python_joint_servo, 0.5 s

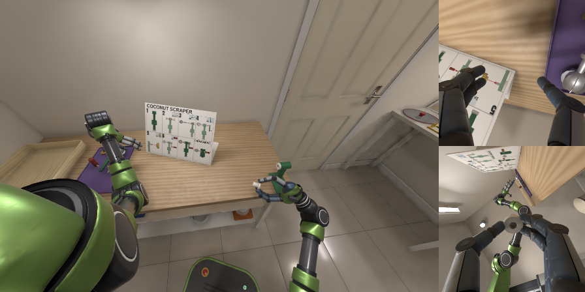R joints 10 -7 110 122 -73 131, 443 -56 1006, 0 100 0, -50 0 -87, 22, tips 0 -20 145, 12 21 147, -12 19 147. L joints 48 37 90 -8 -103 -128, 508 642 962, 30 -27 -91, -10 95 -31, 88, tips 0 53 146, 12 -52 147, -12 -52 147. Torso joints 543. Base. Head 16 46. Camera 110 24 1550, 67 19 -72, 28 -96 0
right.servo_j([0.182, -0.128, 1.913, 2.134, -1.276, 2.278])
right.gripper.move(0.022)
right.move_thumb(0.000, -0.020, 0.145)
right.move_index(0.012, 0.021, 0.147)
right.move_middle(-0.012, 0.019, 0.147)
left.servo_j([0.846, 0.650, 1.579, -0.145, -1.796, -2.238])
left.gripper.move(0.088)
left.move_thumb(0.000, 0.053, 0.146)
left.move_index(0.012, -0.052, 0.147)
left.move_middle(-0.012, -0.052, 0.147)
torso.move(0.543)
base.move(0.000, 0.000, 0.000)
head.move(0.280, 0.802)

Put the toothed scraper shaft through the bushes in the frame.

right.servo_j([0.183, -0.128, 1.914, 2.135, -1.277, 2.279])
right.gripper.move(0.008)
right.move_thumb(0.000, -0.008, 0.141)
right.move_index(0.012, 0.009, 0.144)
right.move_middle(-0.012, 0.010, 0.143)
left.servo_j([0.804, 0.933, 0.989, -0.628, -1.569, -2.159])
head.move(0.279, 0.801)
